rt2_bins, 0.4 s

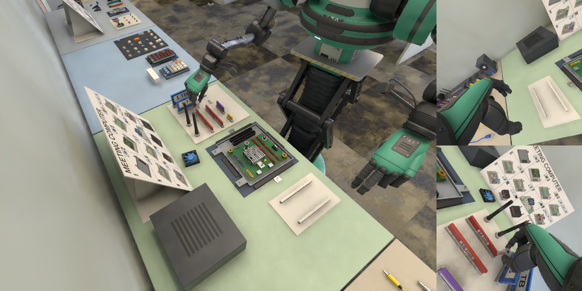R 435 -314 76, 9 -20 -98, 99 12 6, 5, tips 15 32 124, 16 60 125, 7 44 64, -10 41 57, -22 41 52. L 413 328 212, 0 -1 -100, -100 1 0, 68, tips 16 -5 125, 23 -88 126, 6 -89 126, -10 -40 66, -21 -39 59. Base. Camera 846 295 703, -39 -47 -79, -72 69 -5

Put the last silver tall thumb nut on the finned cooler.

0 132 200 135 128 128 138 255 128 128 128 128 128 128 128 129 127 128 130 127 128 128 128 128 128 128 128 128 128 74 128 128 128 128 128 128 128 128 128 128 128 128 128 128 128 128 128 128
